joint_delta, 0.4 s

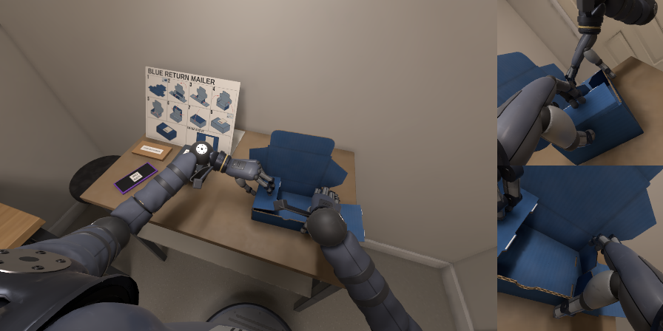R joints 15 15 -45 122 -12 -97 52, 452 -77 53, 9 -2 -100, 98 -15 9, 96, tips 26 -4 125, 22 129 107, 3 131 107, -13 130 105, -31 124 84. L joints 23 32 -26 92 102 -71 -72, 478 91 78, 2 -53 -85, -2 85 -53, 46, tips 15 -16 125, 24 -77 125, 6 -77 125, -10 -40 66, -22 -39 60. Torso joints 724. Base. Head 17 49. Camera 123 23 613, 63 20 -75, 30 -96 0

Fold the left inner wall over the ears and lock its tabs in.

R502498507490516499496500t500501500i500501500m501496503r500500500l500500499 L570512414546357494646501t500500500i500499500m500499501r499500500l500500500 B500500500
